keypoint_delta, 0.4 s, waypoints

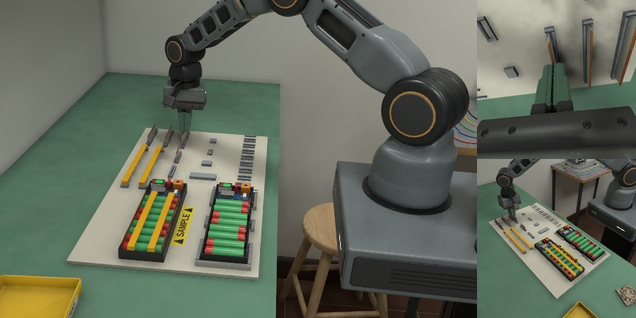R -107 506 1177, 0 100 0, -100 0 8, 0. Base. Camera 559, 2 45 89, 100 -5 0

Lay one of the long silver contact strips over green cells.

R510470441496500498504500498 B500500500
